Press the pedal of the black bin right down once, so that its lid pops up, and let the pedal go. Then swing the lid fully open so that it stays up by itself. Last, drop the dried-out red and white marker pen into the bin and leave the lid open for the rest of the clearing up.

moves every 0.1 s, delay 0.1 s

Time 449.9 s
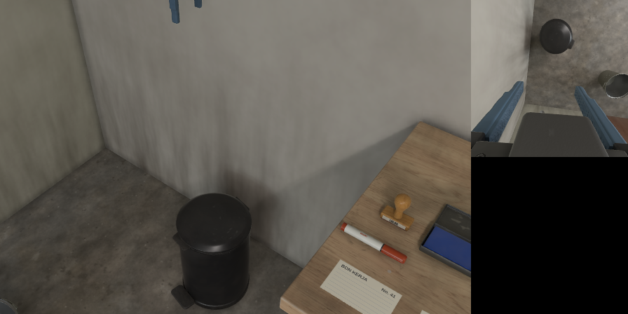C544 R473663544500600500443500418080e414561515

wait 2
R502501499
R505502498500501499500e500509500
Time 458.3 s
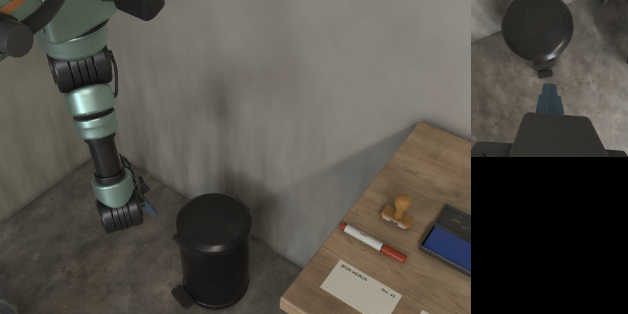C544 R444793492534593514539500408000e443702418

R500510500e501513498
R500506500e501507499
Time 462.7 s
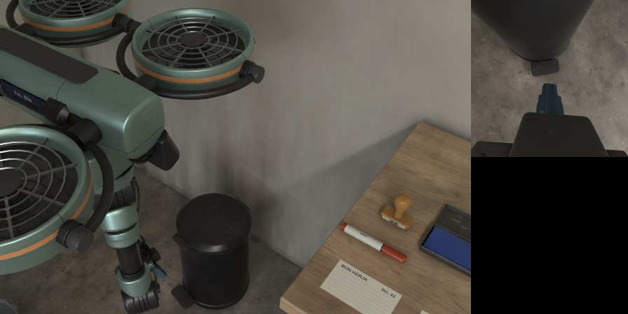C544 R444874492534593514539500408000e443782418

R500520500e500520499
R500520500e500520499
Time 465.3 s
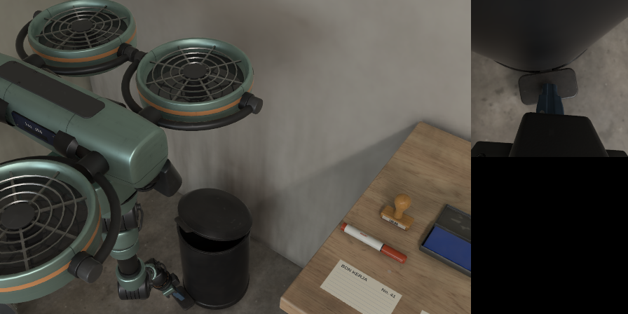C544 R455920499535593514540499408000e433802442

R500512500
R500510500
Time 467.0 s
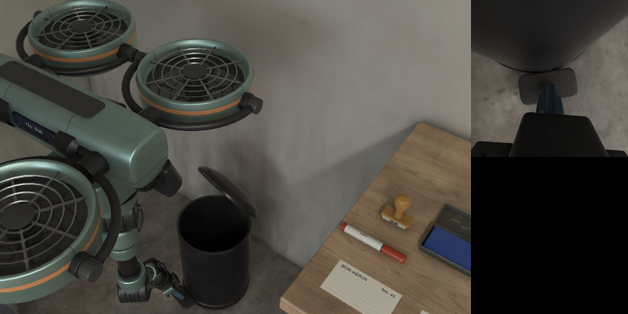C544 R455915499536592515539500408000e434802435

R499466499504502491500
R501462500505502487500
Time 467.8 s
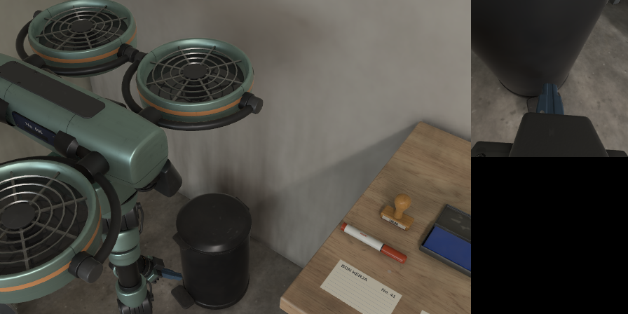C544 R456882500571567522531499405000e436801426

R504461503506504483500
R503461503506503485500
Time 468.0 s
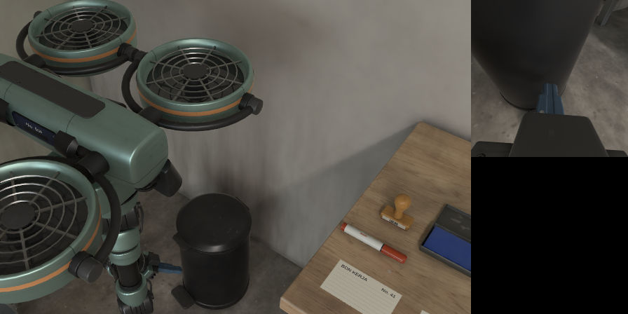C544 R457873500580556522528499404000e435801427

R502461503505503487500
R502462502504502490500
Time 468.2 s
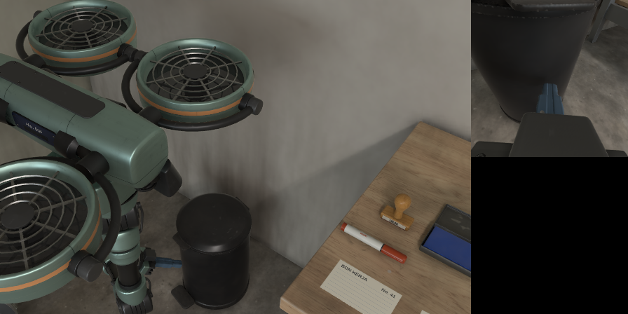C544 R457864501586546523526500403000e435801427

R502464501502501493500e495499491
R502468501e495498489
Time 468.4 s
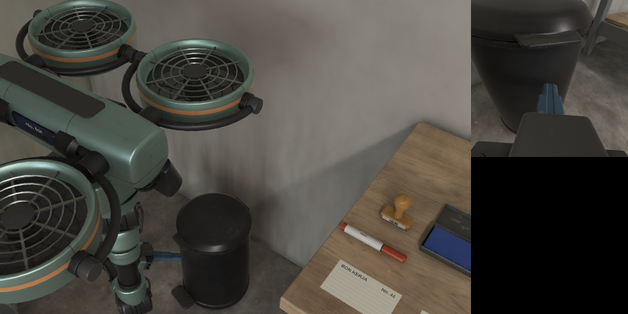C544 R458856501589539522524500403000e434801425

R502471501
R501471501
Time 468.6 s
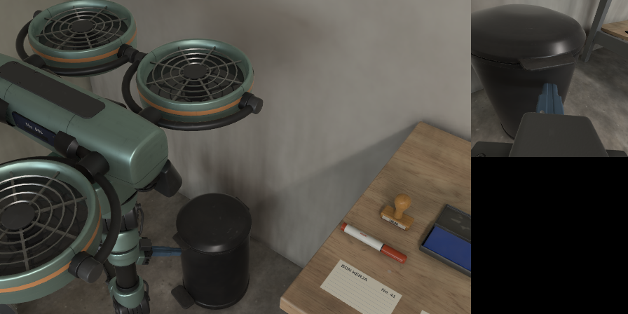C544 R458849501590538522524500403000e434800423

R502471502
R503467503
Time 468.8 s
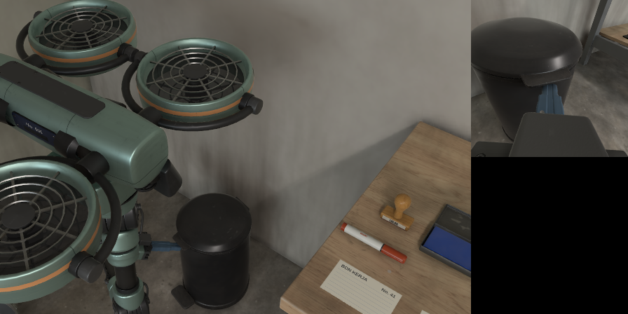C544 R458842501590538522524500403000e434800421

R506462505
R509458507e495499497
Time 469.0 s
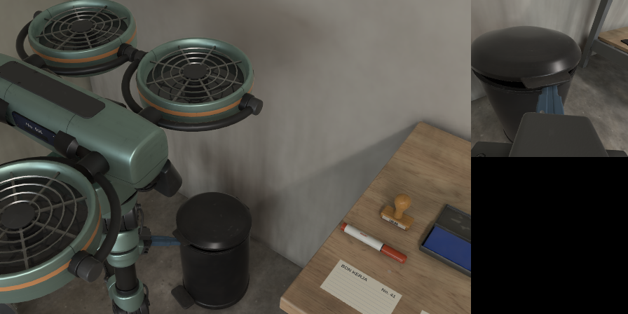C544 R459835502590538522524500403000e434800420

R512455510
R515454513
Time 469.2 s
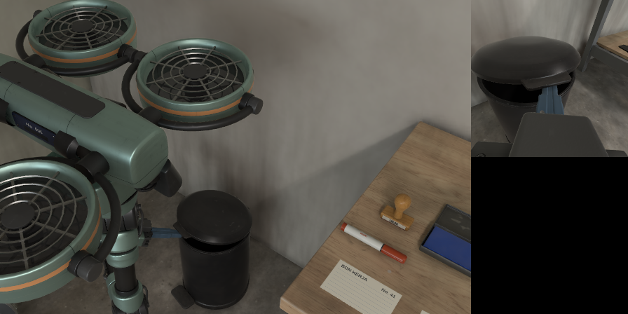C544 R460828503590538522524500403000e433799420

R519454517
R523457520
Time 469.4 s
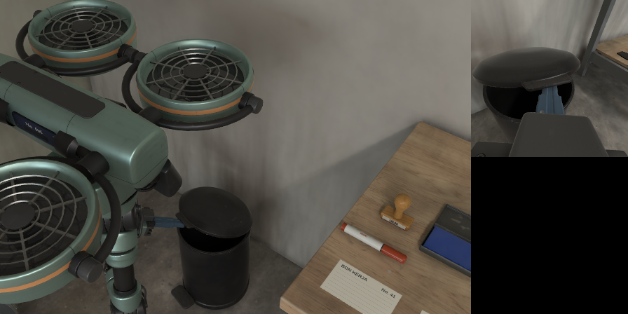C544 R465815507590538522524500403000e432800423

R526459523
R529464526
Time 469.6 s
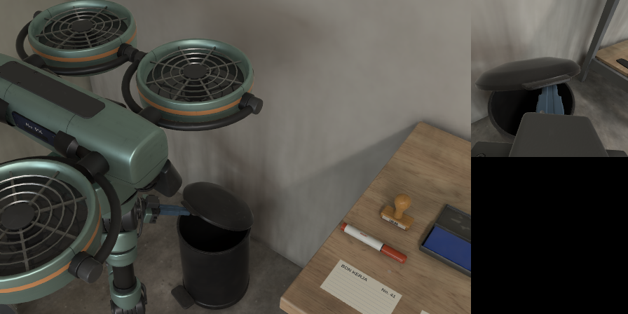C544 R470805511590538522524500403000e431801428

R532468528
R534474530500500500500
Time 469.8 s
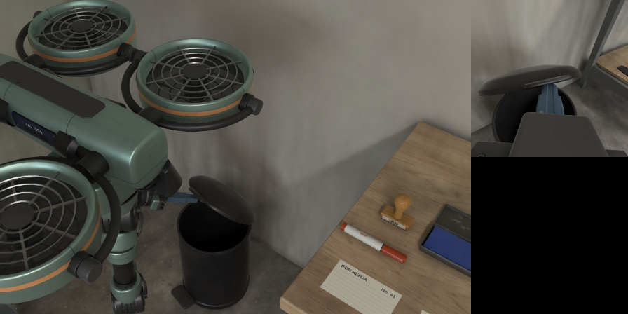C544 R477796516590538522524500403000e431802435

R536480531
R535486531
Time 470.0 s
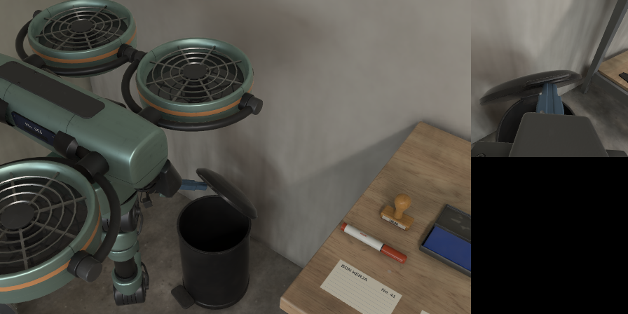C544 R484790522590537522523501403000e432803444

R534492529
R531498527
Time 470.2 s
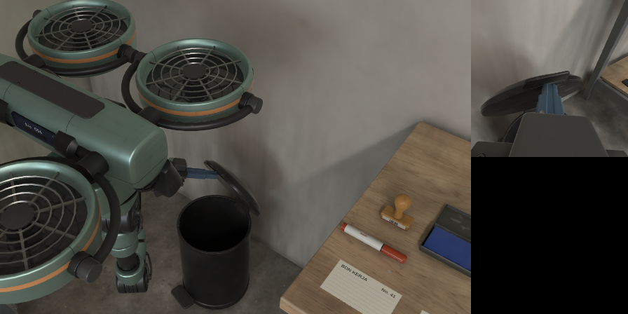C544 R492785527591536522523501403000e433802451

R529499525
R524497522
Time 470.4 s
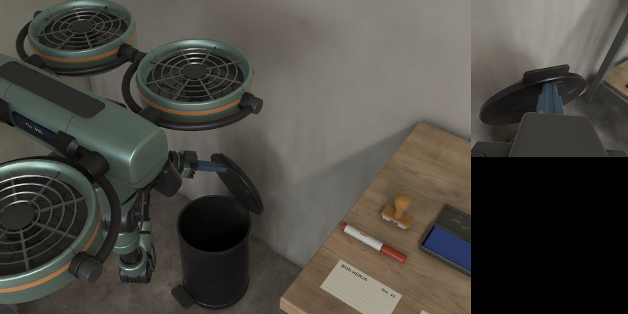C544 R499785533590537522523500403000e435801457

R520498518
R516499515
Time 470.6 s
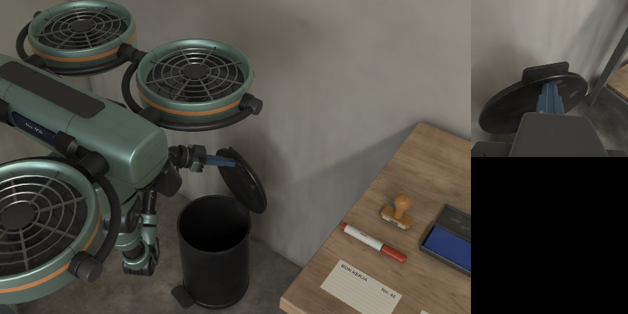C544 R504784537590538522523500403000e437800461

R513499512e500497511
R511500509
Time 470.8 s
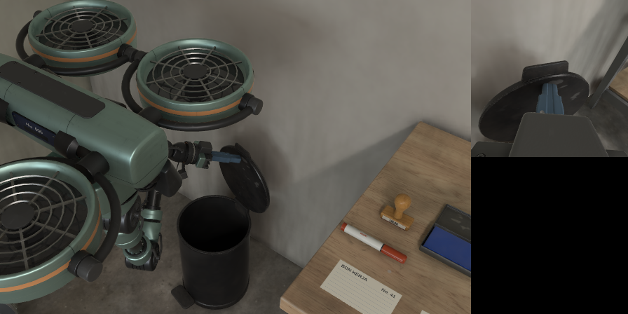C544 R508784540590538522523500403000e437799464

R507500508
R506500504
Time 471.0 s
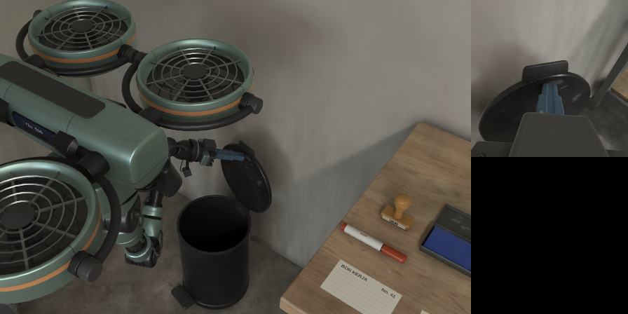C544 R510784542590538522524500403000e438799466

hold
R496498497
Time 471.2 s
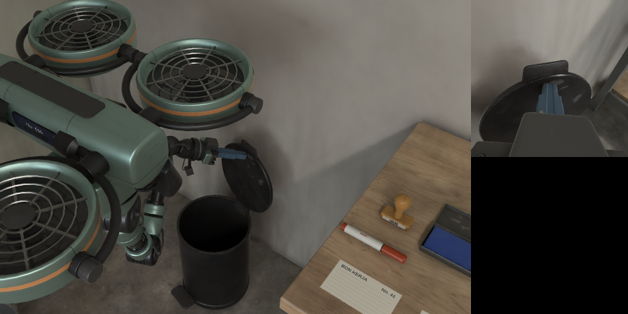C544 R511784542590538522524500403000e438799466

R490497493
R488497491
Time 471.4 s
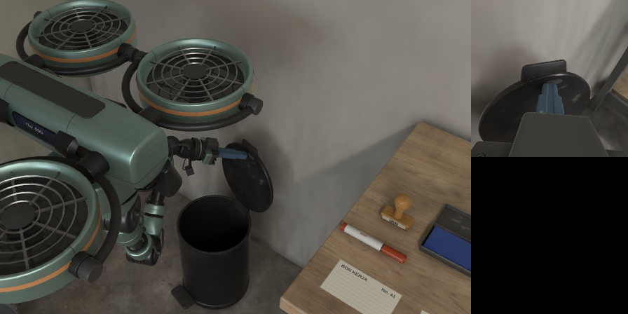C544 R510783541590538522524500403000e437799465

R489497490
R493498494
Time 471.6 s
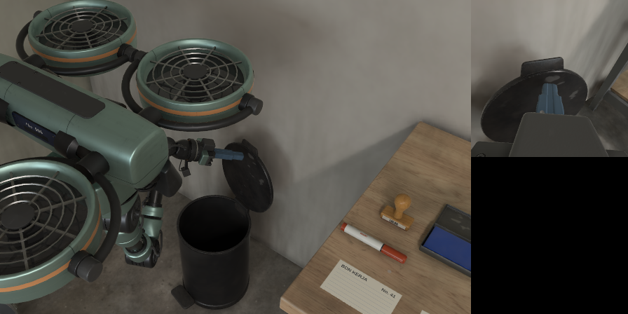C544 R507783539590538522524500403000e437800463

hold
hold
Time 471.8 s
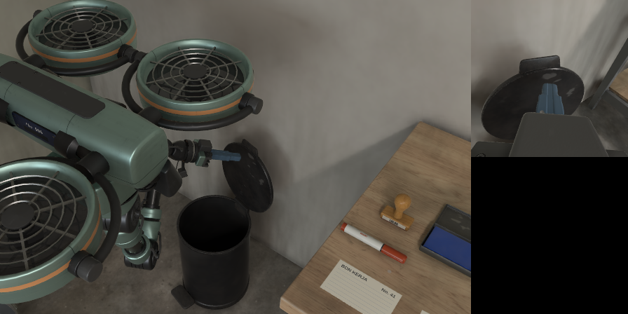C544 R506782538590538522524500403000e436800463

R500500500
hold
R500497500
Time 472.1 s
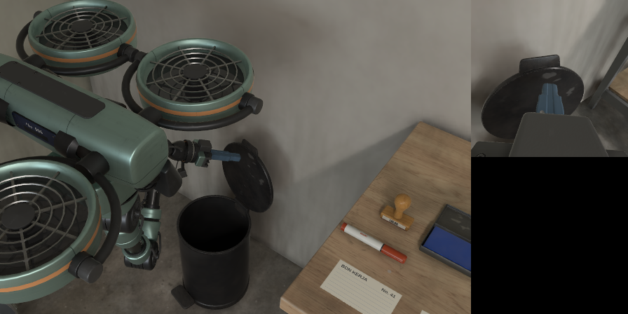C544 R506782538590538522524500403000e436800463

R500493500e500493499
R500488500e499486498
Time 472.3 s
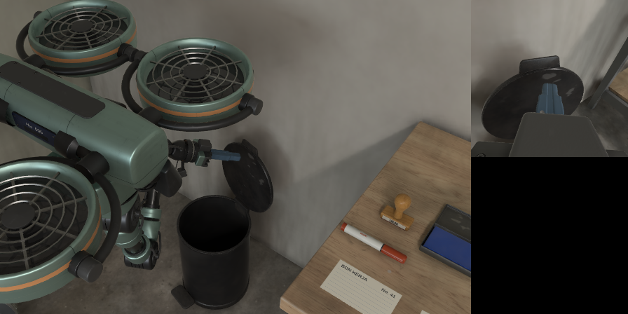C544 R506781538590538522524500403000e436798463

R500484500e499482498
R500480500e500480500
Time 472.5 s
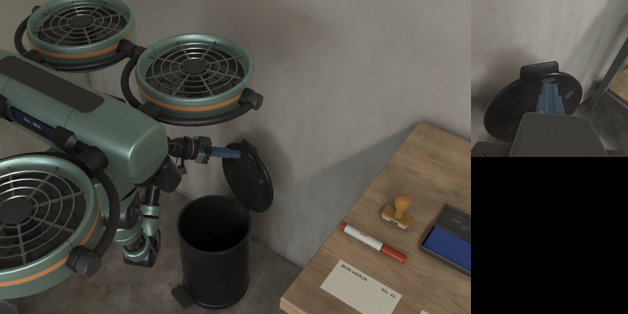C544 R506777538590538522524500403000e436794463

R500475500e501479502
R500474500e501479503
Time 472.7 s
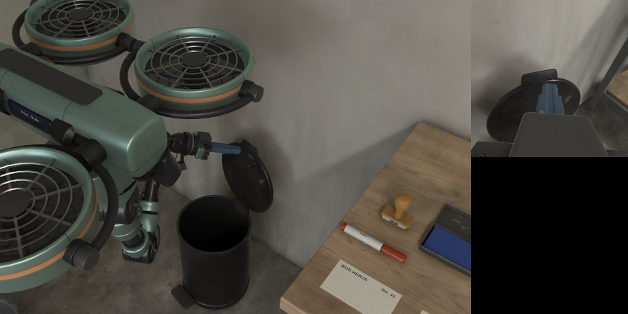C544 R506771538590538522524500403000e436790463

R500478500e500480501
R500480500e500480500
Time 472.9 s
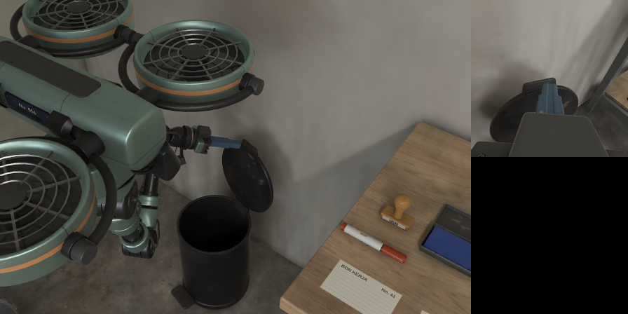C544 R506766538590538522524500403000e437785464

R500480500e500480499
R500479500e500480500
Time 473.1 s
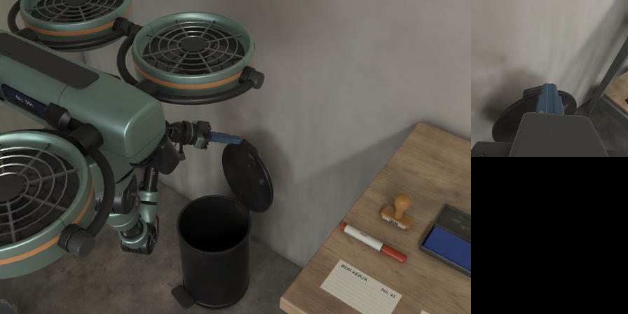C544 R506762538590538522524500403000e437781464

R500481500e500480499
R500481500e500480499
